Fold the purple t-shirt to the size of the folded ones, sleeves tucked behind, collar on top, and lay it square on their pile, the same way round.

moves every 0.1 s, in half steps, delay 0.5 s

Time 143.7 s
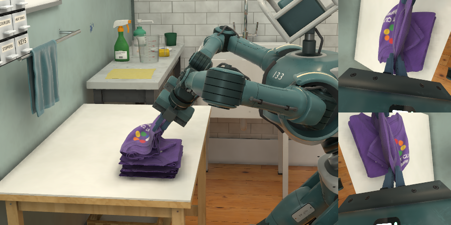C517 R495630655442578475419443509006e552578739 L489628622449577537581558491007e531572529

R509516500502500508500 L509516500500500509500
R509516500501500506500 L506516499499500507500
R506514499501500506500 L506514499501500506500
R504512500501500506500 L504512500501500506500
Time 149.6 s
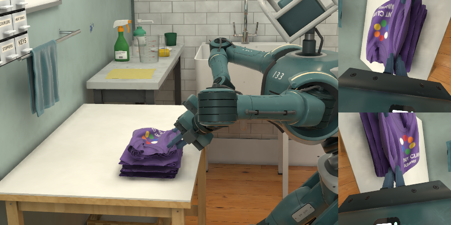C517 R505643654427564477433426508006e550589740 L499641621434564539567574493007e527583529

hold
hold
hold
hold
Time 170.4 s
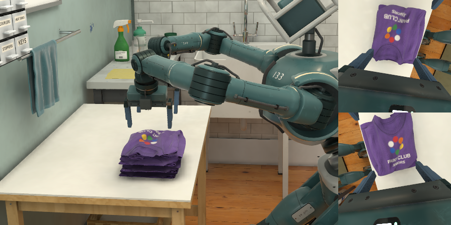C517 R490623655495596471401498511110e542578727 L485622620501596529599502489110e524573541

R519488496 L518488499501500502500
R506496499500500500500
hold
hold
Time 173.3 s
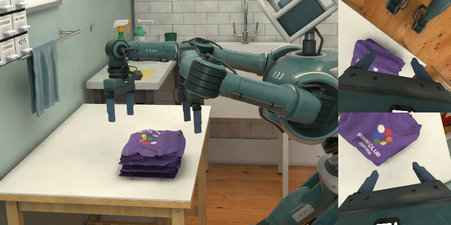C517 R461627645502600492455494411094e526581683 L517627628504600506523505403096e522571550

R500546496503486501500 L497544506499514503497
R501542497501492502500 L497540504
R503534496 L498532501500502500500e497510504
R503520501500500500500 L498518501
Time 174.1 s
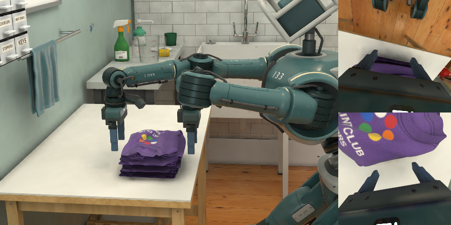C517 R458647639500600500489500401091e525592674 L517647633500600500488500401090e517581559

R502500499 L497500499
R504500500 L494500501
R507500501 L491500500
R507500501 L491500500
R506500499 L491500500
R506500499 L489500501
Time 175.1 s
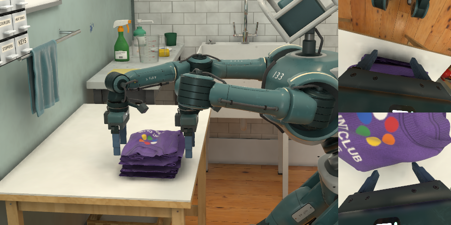C517 R460649639500600500489500401091e525593677 L514649634500600500489500401090e517581560

L489500501
L492500502
R500500500500500500500 L500500500
hold
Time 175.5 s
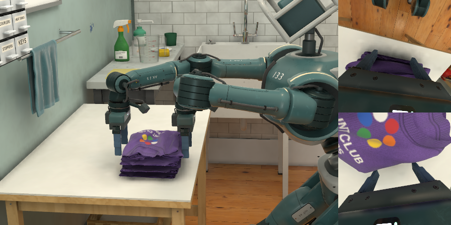C517 R461649639500600500489500401091e525592679 L512649634500600500489500401090e517582560

hold
hold
hold
hold
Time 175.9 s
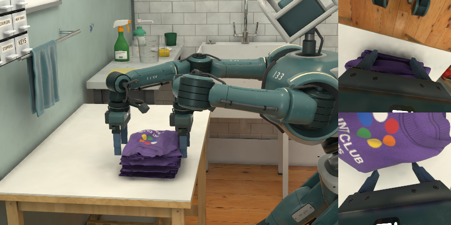C517 R461649639500600500488500401091e525592679 L511649634500600500489500401090e517582561

R498486501500502500500 L506494499
R496470500500504500500 L512488498
R495458503500506500500 L517480493
R498454505500506500479 L516474488
R506452510500508500500 L518466483
R513450511500508500473 L518456479
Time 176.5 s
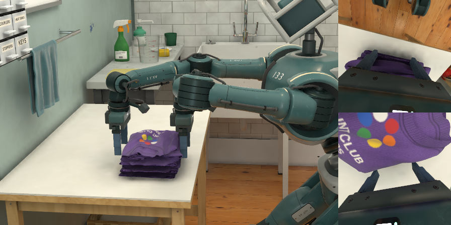C517 R461649639500600500488500401091e525592679 L511649634500600500489500401090e517582560

R522454515500508500500 L515446473
R529460516500508500481 L512442468
R536470519499508498500 L507436464
R540476519499508498489 L504434461
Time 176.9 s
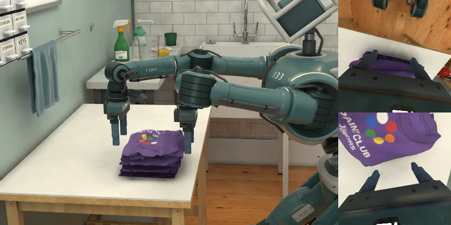C517 R460640640500600500484500401084e525588678 L514645632500600500488500401090e518580558

R542484518500508500500 L502434462
R541490516500506500492 L501436465e524468468
R537500516499504498500 L500440468
R533504514499504498496 L500446470
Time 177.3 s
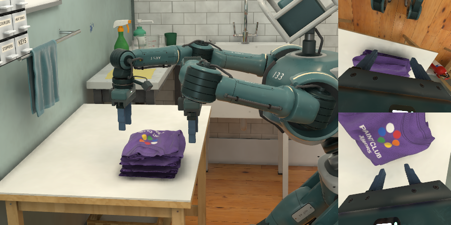C517 R465631643499600500478500402051e526583686 L517633626500600500488500401090e520575552

R526508510 L498456476
R523508508 L497466483
L498482492
R504502503
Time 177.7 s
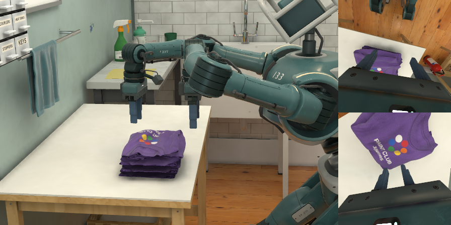C517 R474628647500600500473500404034e528579698 L518619618500600500488500401090e525569544

hold
hold
R500502500
R500508500
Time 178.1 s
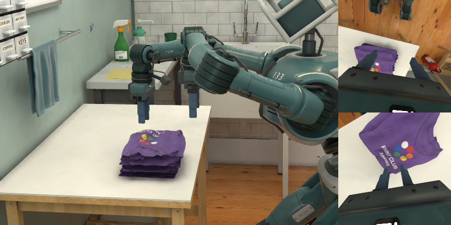C517 R479630649500600500472500404030e530580704 L518610614500600500488500401090e528565540

R500512500
R501512502
R501512502
R500512500
R500512500
R500510500
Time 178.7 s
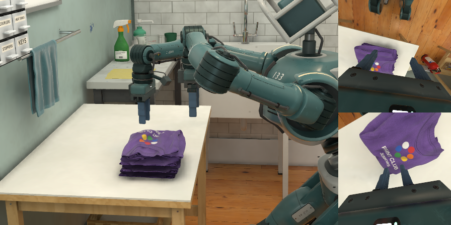C517 R480630649500600500472500404030e530580705 L518610614500600500488500401090e528565540

R500510500
R500512500
R500512500
R500512500
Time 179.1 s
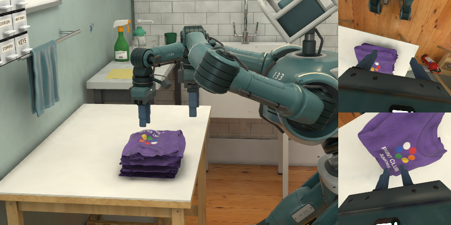C517 R480633649500600500472500404030e530581706 L518610614500600500488500401090e528565540

R500512500
R500512500
R500512500
R500512500
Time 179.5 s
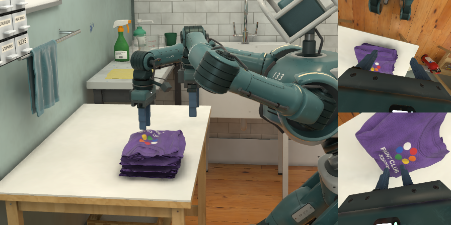C517 R480635649500600500472500404030e529582706 L518610614500600500488500401090e528565540

R500512500
R498512501
R498512501
R500512500
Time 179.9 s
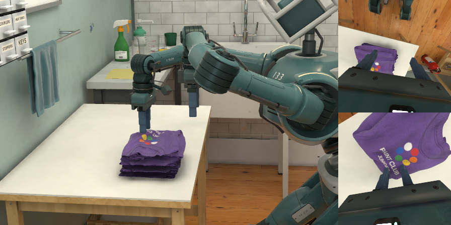C517 R480638649500600500472500404030e529584706 L518610614500600500488500401090e528565540

R502512499
R500512500
R500512500
R500512500
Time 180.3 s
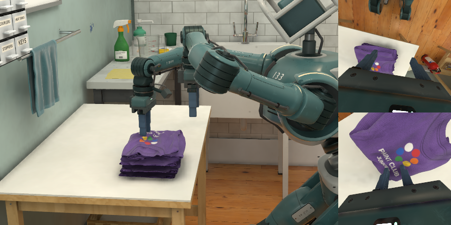C517 R480640649500600500472500404030e529585706 L518610614500600500488500401090e528565540

R500512500
R500514500
R500516500 L499500498
R500500500 L500500500
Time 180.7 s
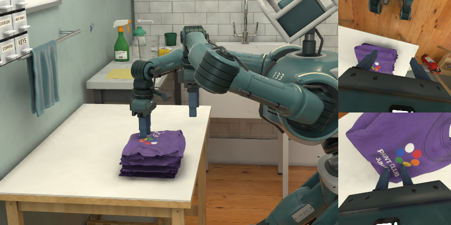C517 R480643649500600500472500404030e529586706 L518610614500600500488500401090e528565540

hold
hold
hold
R500502500
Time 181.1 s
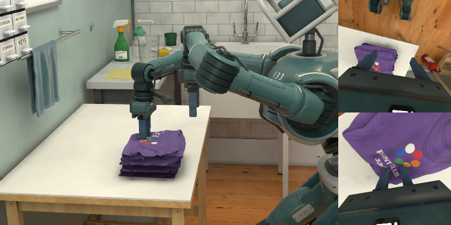C517 R480645649500600500472500404030e529587706 L518610614500600500488500401090e528565540

hold
hold
hold
hold
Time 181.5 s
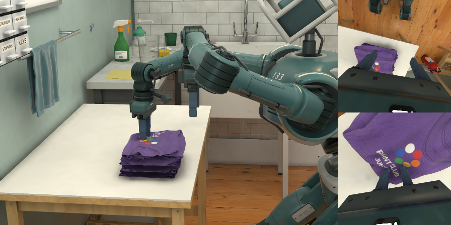C517 R480644649500600500472500404030e529587706 L518610614500600500488500401090e528565540

hold
R501482502500498500500
R502458503500496500500
R506440503500494500500
R510432506500494500523
R517426509501494502500
R526426513500494500533
R535430517502492499500
R539434521502492499526
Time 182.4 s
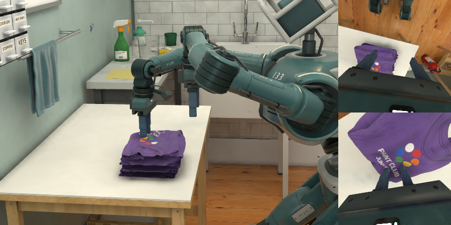C517 R480640649500600500473500404030e529585706 L518610614500600500488500401090e528565540

R546442525500492500500
R552448528500494500519
R555456529500494500500
R555462529500494500512
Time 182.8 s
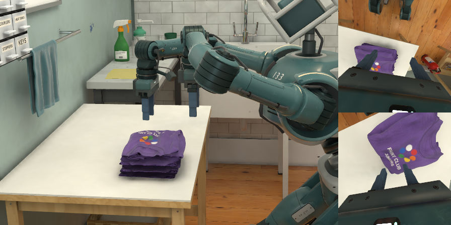C517 R483625651500600500478500403050e531578709 L518610614500600500488500401090e528565540

R552470528499494498500e530484538
R550478527501494497509
R546484525502496499500
R541488520500498500505e527486528
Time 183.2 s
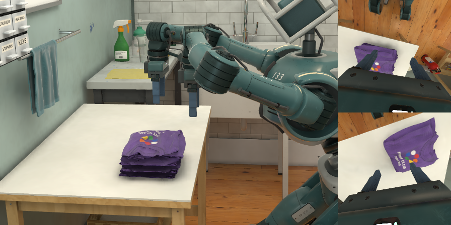C517 R493612656499600500483500401085e536572716 L518610614500600500488500401090e528565540

R535490517
R526494513
R514498508
hold
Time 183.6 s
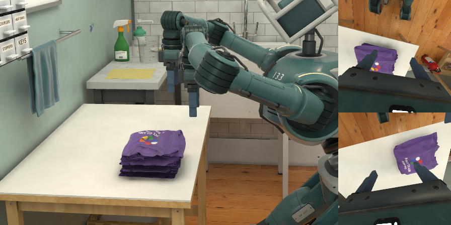C517 R504605662500600500488500401105e543569724 L518610614500600500488500401090e528565540

hold
hold
hold
hold
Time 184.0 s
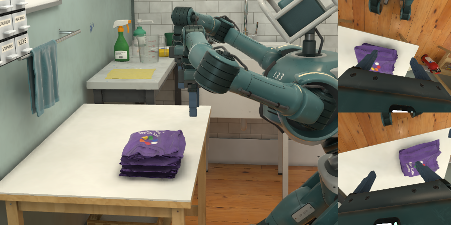C517 R512603666499600500489500401110e548567730 L518610614500600500488500401090e528565540

hold
hold
hold
hold
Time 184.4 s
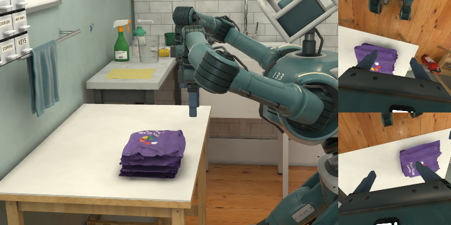C517 R513603667500600500489500401110e548567730 L518610614500600500488500401090e528565540

hold
hold
hold
hold
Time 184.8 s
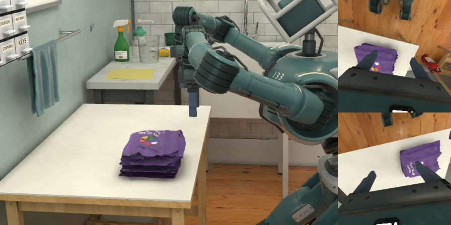C517 R513603667500600500489500401110e548567730 L518610614500600500488500401090e528565540

done
